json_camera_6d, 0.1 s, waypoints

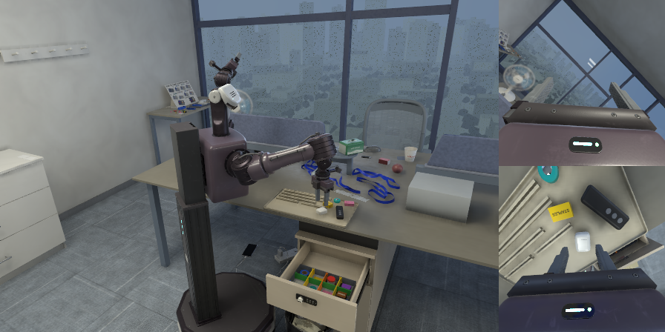R 348 167 1652, 5 92 38, 46 31 -83, 52. L -91 -564 1866, 19 -64 74, 63 -50 -59, 110. Base. Camera 1179, -5 -92 -38
{"right": {"position": [0.348, 0.167, 1.652], "rotation": [0.886, -0.218, 0.408, 0.460, 0.313, -0.831], "gripper": 0.052}, "left": {"position": [-0.091, -0.564, 1.866], "rotation": [-0.752, -0.583, -0.308, 0.631, -0.499, -0.595], "gripper": 0.110}, "base": [0.000, 0.000, 0.000]}

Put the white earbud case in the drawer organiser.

{"right": {"position": [0.349, 0.181, 1.658], "rotation": [0.893, -0.214, 0.396, 0.447, 0.320, -0.835], "gripper": 0.048}, "left": {"position": [-0.091, -0.564, 1.866], "rotation": [-0.751, -0.585, -0.307, 0.630, -0.494, -0.599], "gripper": 0.110}, "base": [0.000, 0.000, 0.000]}
